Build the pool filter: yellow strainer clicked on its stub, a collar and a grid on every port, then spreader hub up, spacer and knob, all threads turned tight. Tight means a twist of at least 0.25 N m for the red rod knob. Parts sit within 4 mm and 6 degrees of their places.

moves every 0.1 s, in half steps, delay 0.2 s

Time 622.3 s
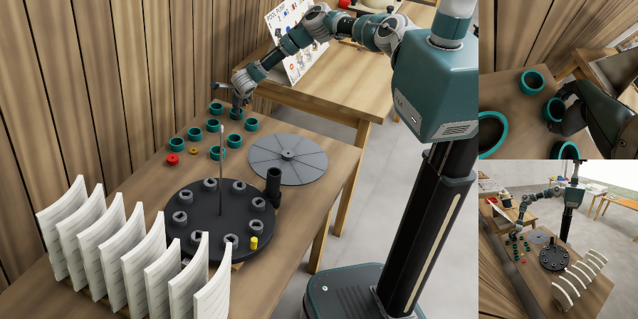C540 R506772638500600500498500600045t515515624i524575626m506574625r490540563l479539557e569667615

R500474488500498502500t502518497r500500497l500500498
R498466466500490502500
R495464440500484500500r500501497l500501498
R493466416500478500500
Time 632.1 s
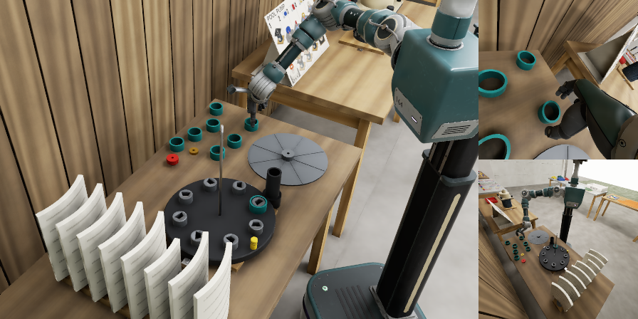C540 R519765621500600500498500600071t515504624i524589625m506590625r490540566l479540559e576660620

hold
R502502498t500503500i500497500m500497500
R502508498t500505500i500494500m500495500
R502512500t500505500m500495500
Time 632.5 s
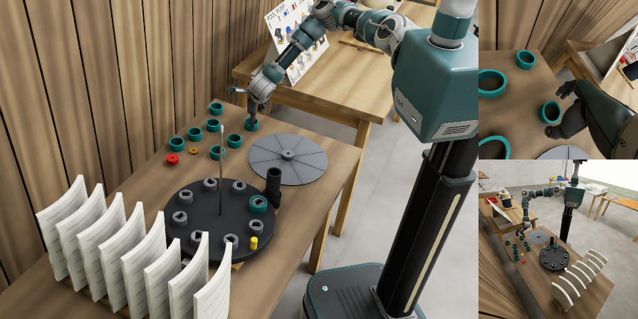C540 R519766621499600499498501600071t515504624i524589625m506590625r490540566l479540559e576660620

R502514500t500505500i500495500m500495500
R502516500t500505500i500495500m500495500e489508494
R504516499t500504500i500495500m500495500
R502512498t500504500i500495500m500495500
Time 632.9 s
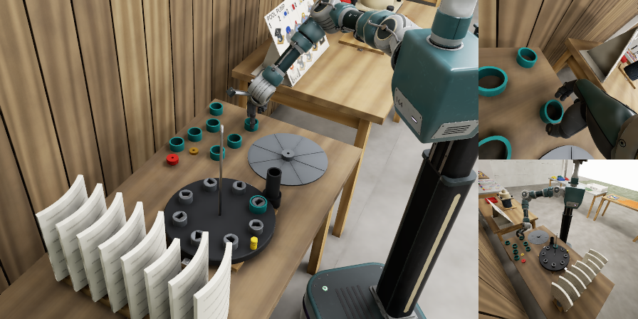C540 R519769621500600499498501600058t515510624i524582625m506583625r490540566l479540559e575662619

R504510497t500504500i500495500m500495500
Rt500504500i500495500m500495500
R502502500t500499500i499500500m500495500
R502500500t500503500i500499500m500499500
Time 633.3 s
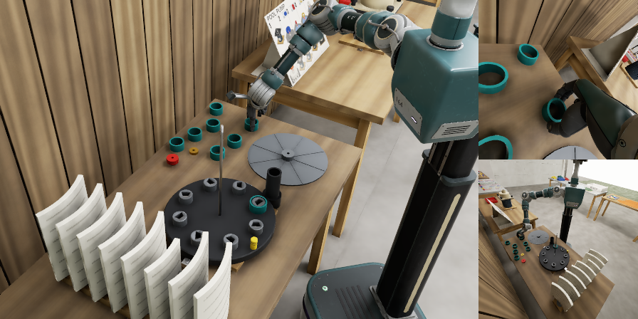C540 R519772621499600499498501600048t515514624i524576625m506577625r490540566l479540559e574663618

Rt501511499i500496500m500497499r500500498l500500499
Rt501518498i499492499m500494498r500500497l500500497
Rt501518497i499492498m500492497r500500497
R502496498t501518497i499490498m500490497r500500497l501500498
R499482496t501518497r500500497l501501498
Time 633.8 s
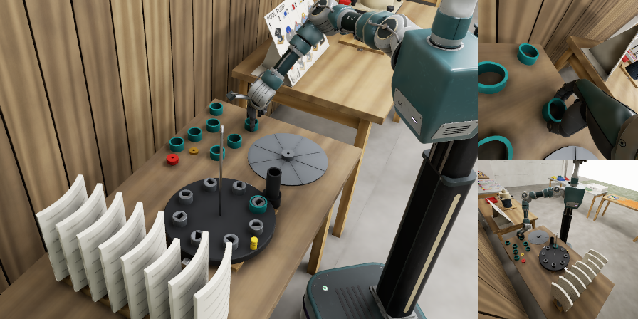C540 R519772621499600499498501600046t515515624i524576626m506576625r490540564l479540558e573663618

R496464489500496500500m500491498r500500497l501501498
R484456464500488500500r500500497l500500498
R473454438500482500500r500500497l500500498
R461460418500476500500
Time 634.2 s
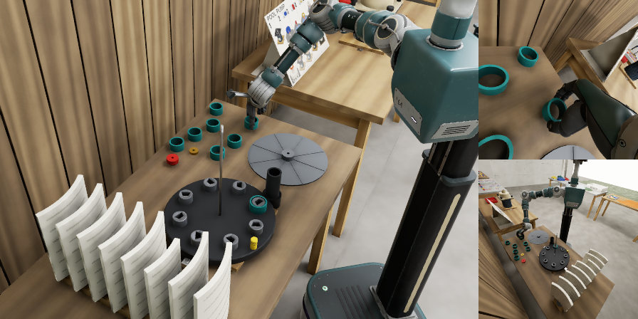C540 R519768620500600499497501600045t515516624i524575625m506575625r490540561l479540555e574661619

R457470406502470500500r500501498l500501498
R456478400502468500500
R459480398500468500500
R463482395500468500500r499501499l500501499
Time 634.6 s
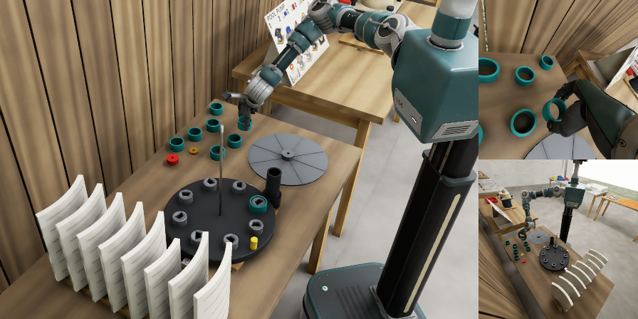C540 R511760605500600500480500598045t515516624i524575625m506575625r490540558l479541552e571662618

R467486394500466500500e462524470
R471486393500466500500e462522468
R475486393500466500500r500502499e464522468
R482488389498468500500e463524464
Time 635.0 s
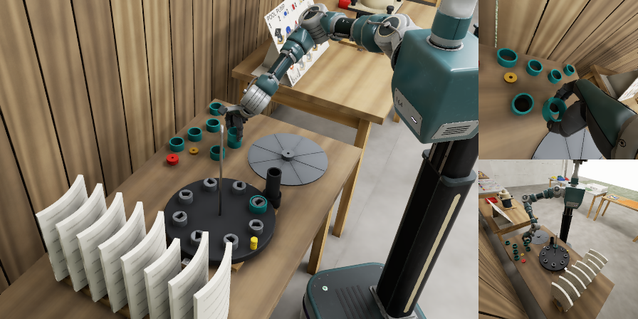C540 R502757583500600500457500590045t515516624i524575625m506575625r490542557l478542551e564668612

R489486390500468502500e463522462
R495484389500470502500
R499482391500472500500
R507482389498472500500
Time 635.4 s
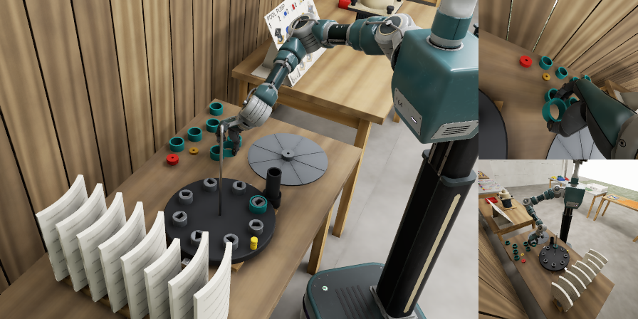C540 R498754560500600500436500577045t515516624i524575625m506575625r490543556l478542551e556673604

R513482390498472500500
R521486391500474500500e464518447
R527488392500476500500e466518445
R532490393500476500500e469522440
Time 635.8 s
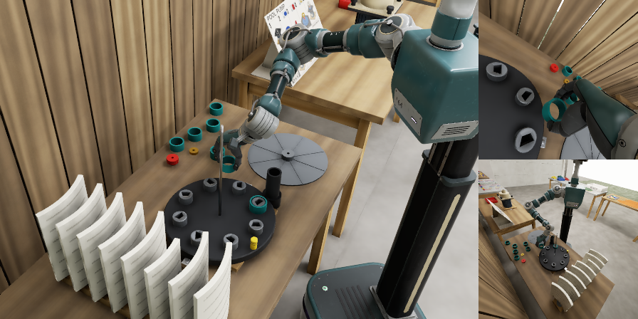C540 R498751536500600499422500562045t515516624i524575625m506575625r490543556l478542551e549678595

R538494394500476500500e475524439
R542498395500474500500e476524435
R547504398500476500500e480526434
R546508404500478500500e484526434
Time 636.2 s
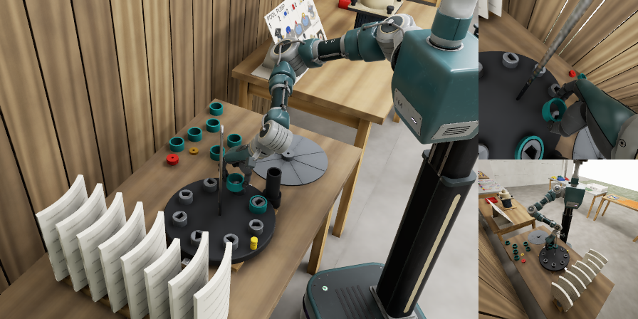C540 R505749514500600500412500547045t515516624i524575625m506575625r490543556l478542551e542683582

R543512413500480500500e489524437
R536512431500482500500e495520450
R530512450500486498500e498514464
R521510468498492500500
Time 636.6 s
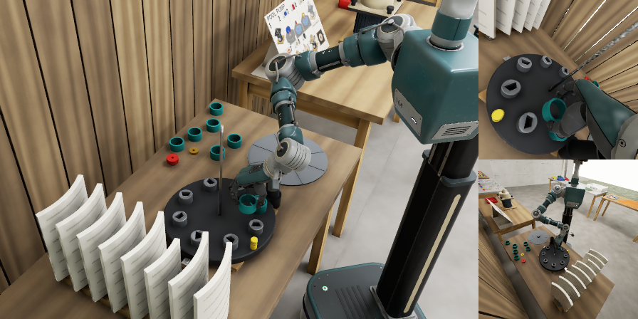C540 R514750493500600500405500532045t515516624i524575625m506575625r490543556l478542551e538688568

R512510478498496500500
R508510488500498500500
R505508493
R504504497
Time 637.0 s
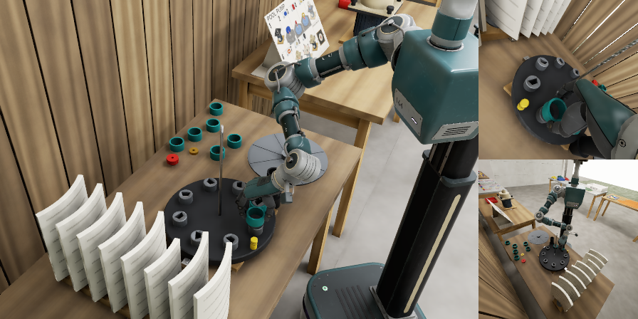C540 R518753485500600500403501525045t515516624i524575625m506575625r490543556l478542551e538691562

hold
hold
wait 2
R502502498
R502502498502500498500
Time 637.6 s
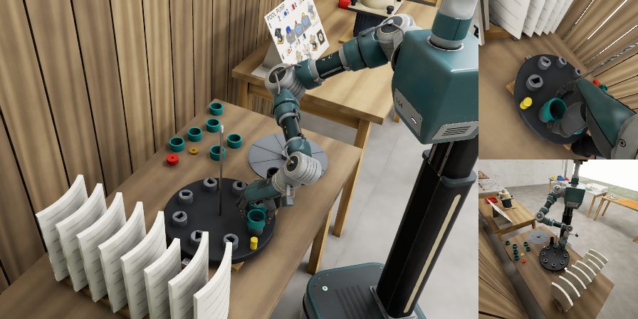C540 R518754485501600500403501524045t515516624i524575625m506575625r490543556l478542551e538692561

R504502497
R502502500
R504506499
R502510500
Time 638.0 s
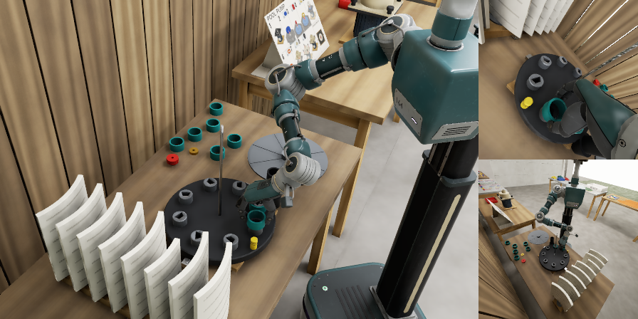C540 R519754484502600500403502524045t515516624i524575625m506575625r490543556l478542551e538692560

R502510498
R502510498
R502510500
R502510500
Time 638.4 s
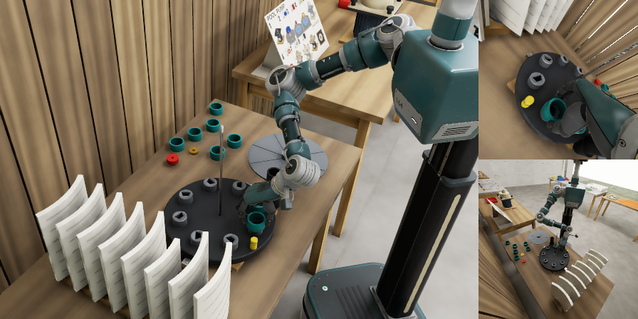C540 R519757484502600500403502524045t515516624i524575625m507575625r490543556l478542551e539693560

R502508500
R502510498
R502510498
R504510499
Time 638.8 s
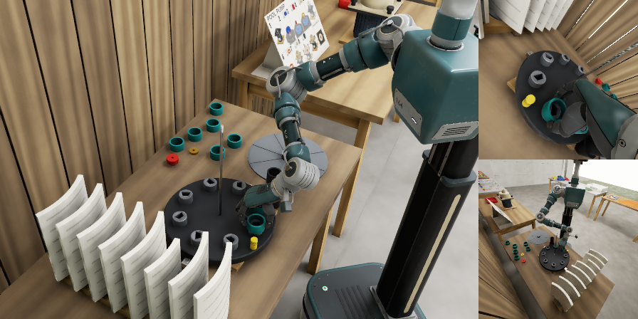C540 R519759484502600500403502524045t516516624i524575625m507575625r490543556l478542551e539694560

R504508499
R502510500
R500510498
R502508498
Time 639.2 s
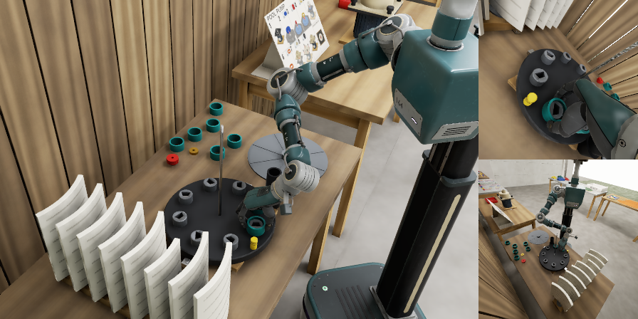C540 R519761484502600500403502524045t516516624i524575625m507575625r490543556l478542551e540694560

R502506500
R502500500
hold
hold
hold
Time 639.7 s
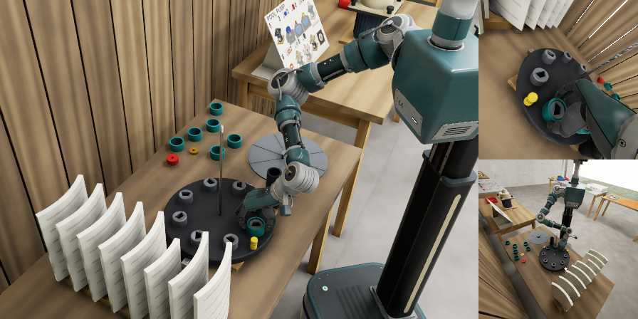C540 R519762484502600500403502524045t515516624i524575625m507575625r490543556l478542551e540695560

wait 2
Rt500516498i499492499m500493499
Rt500507500i500497500m500497500
Rt500499500i500501500m500501500
R502498500t500499500i500501500
R502488500t500499500i500502500m500502500
R502472500t500498500i500502500m500502500
R499454508500502500500t500496500i500505500m500505500
R496444521500506500500t500491500i500510500m500510500r500499502l500499501
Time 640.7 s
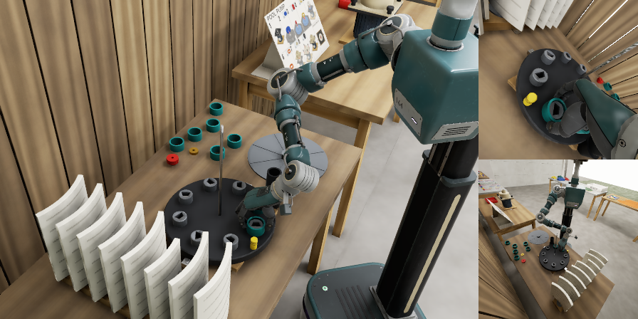C540 R519760485502600500403502524050t515513625i524577625m507578625r490543556l478542551e540695560

R486454549500512500500t500492500i499511500m500511500r500498506l501498505e495474541
R480470573500518500500r500499504l500498504e502472559
R476486592500524500500r500499506l500498506e513476571
R475500602500528500500i500501500r500499505e521482573
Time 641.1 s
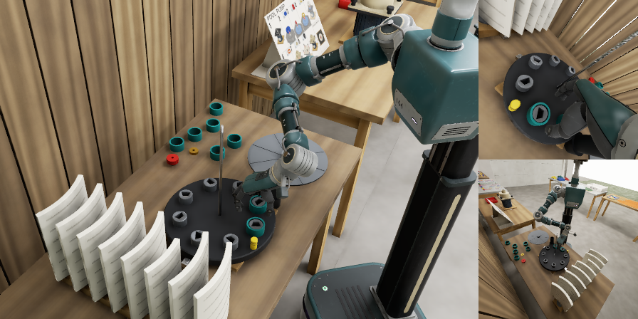C540 R516751492502600500405502530069t515505625i524588625m507588626r490541560l479540554e539691565

R478510605500530500500r500498503l501500504e527482572
R478510605502530502500r500500502e528480568
R482510605502530502500r500500501e532480563
R484512604500532502500e533480561
